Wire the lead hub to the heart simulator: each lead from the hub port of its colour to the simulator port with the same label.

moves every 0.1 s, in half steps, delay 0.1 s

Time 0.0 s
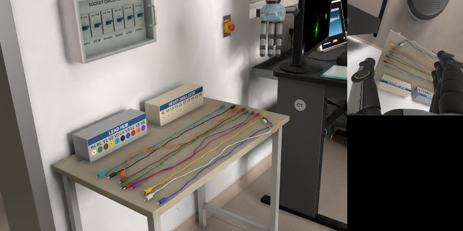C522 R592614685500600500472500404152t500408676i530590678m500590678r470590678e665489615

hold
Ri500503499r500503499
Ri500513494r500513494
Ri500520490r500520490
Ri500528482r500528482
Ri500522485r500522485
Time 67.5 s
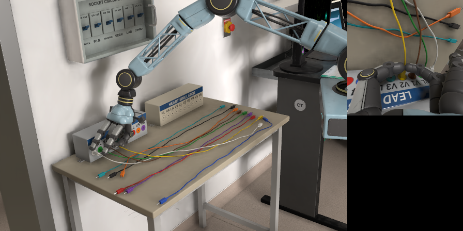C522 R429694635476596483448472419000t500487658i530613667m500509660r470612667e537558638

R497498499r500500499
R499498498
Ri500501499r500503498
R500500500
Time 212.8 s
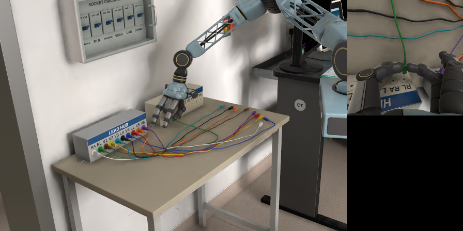C522 R484694693478596482445473421005t500484658i530594677m500513660r470593676e596565700

R493498507
R494498506
R495500503
R497502502
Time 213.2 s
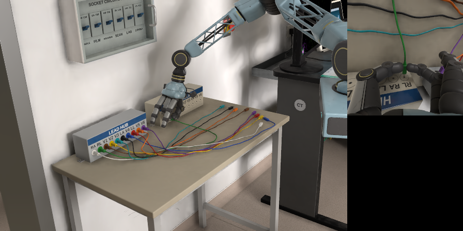C522 R483694695478596482445473421005t500484658i530594677m500513660r470593676e596566700

R497500502
R497500502
R495500503
R495500503
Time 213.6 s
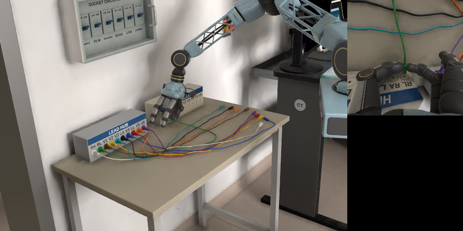C522 R482694695478596482445473421005t500484658i530594677m500513660r470593676e595567700

hold
R497500502t500507496m500488493r500501500
Rt500508495m500486492
Rt500510495m500484491
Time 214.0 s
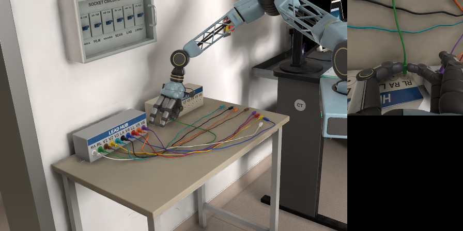C522 R481694696478596482445473421005t500484658i530594677m500513660r470594676e595567700

Rt500511493m500482489
Rt500512493m500480488
Rt500514492m500478486
R497500502
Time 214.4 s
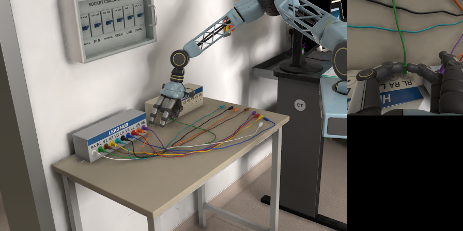C522 R481694696478596482445473421004t500485658i530594677m500512659r470595676e595567700

R496500505
R493500507t500513492
R490500509
R488500508
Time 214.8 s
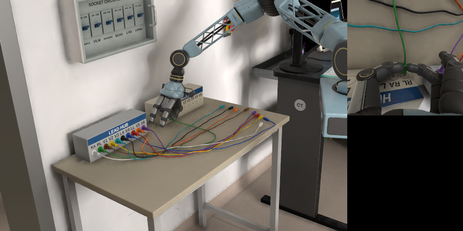C522 R481694696478596482446473421004t500485658i530594677m500513659r470595676e594567700

hold
R493500507
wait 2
Rt500507496m500487493
R494500506t500501500m500498500
R497500502t500499500m500500501
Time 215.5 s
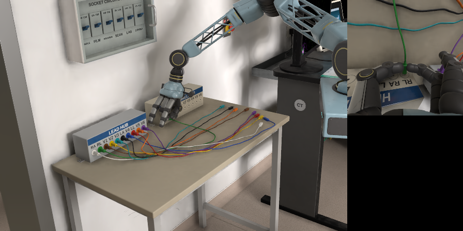C522 R480694696478596482445473421004t500485658i530594677m500513659r470595676e594568700

R502500499m500501500
Rt500499500
R505502497t500499500m500500499
R505504489t500495500m500503499
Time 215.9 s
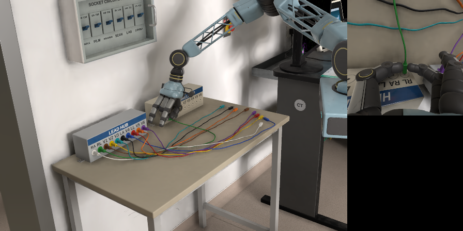C522 R480694696478596482445473421008t500483658i530594677m500515660r470595676e594567700

R508504483t500497500m500501499
R509502482502496503500m500500499
R510500486504494507500t500503500i500531480m500499501r500530481
Rt500506500m500496501
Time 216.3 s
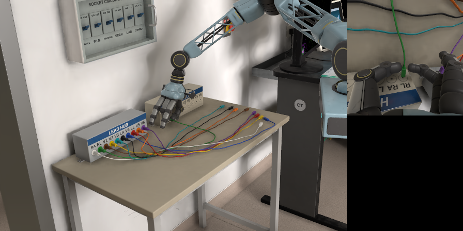C522 R482695694477596483447473420012t500480658i530595676m500516659r470595676e595565700

R503498498502498503500m500496501
Rt500505500m500495500e505504504
R500498500t500504500i500502498m500494500
R497496502t500504500m500495500r500501499
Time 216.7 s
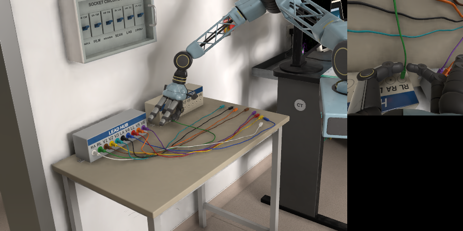C522 R483695693475595484449473419004t500485658i530624658m500512660r470624658e596564700

R494496506t500499500m500494500
R491496508t500502498i500499501m500495497
R487498513t500506496i500494505m500490493r500497503
R481498515t500510494i500493506m500486490r500493506
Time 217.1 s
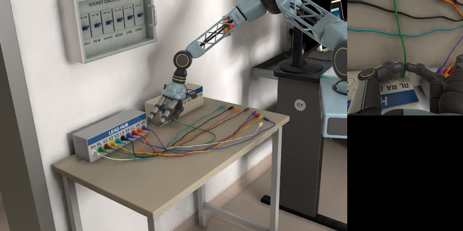C522 R482694693475595484449473419000t500486659i530624657m500509661r470623658e596565700

R478498517t500509496i500493506m500488493r500490508
R480496516t500506497i500492506m500492496
R481494515t500504498m500495497r500497503
R488496511i500497502m500495497
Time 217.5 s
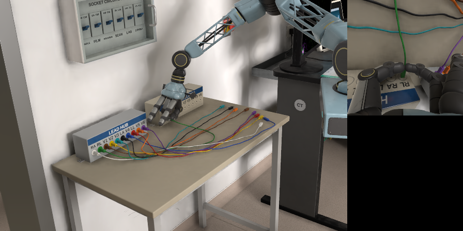C522 R481694694476596483448473419000t500487658i530617664m500508660r470615666e595566700

R495496503i500498501r500502498
R498498501r500503498
R500500500
R500500500i500501499
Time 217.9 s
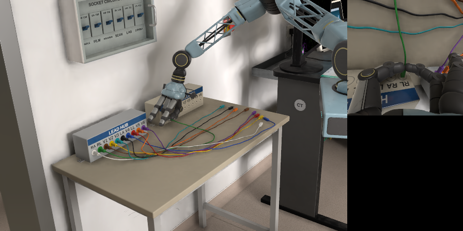C522 R482694694475595484448473419000t500487658i530612667m500509660r470613667e596565700

hold
hold
R501500497t500503498i500502499m500496498r500504497
R503498498t500499499i500506496m500501499r500505496
R506492498t500494500i500510492m500507500r500505496
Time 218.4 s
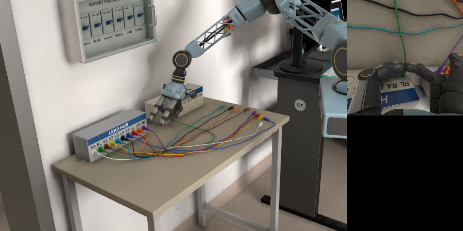C522 R482694694475595484449473419000t500487658i530613666m500509660r470616665e596565700

R511484498t500493500i500510492m500509500r500505495
R517474493t500493500m500508501r500505495
R527468489499504498500t500496500r500505496
R544468487501514497500m500502500
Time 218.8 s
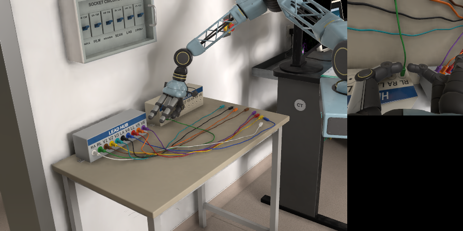C522 R484691693475595484449473419011t500481658i530624658m500516660r470620661e598562700

R565470485499524496500e535428481
R586476485500536493500r500502498e539414472
R601480485499546491500
R611488486501552490500
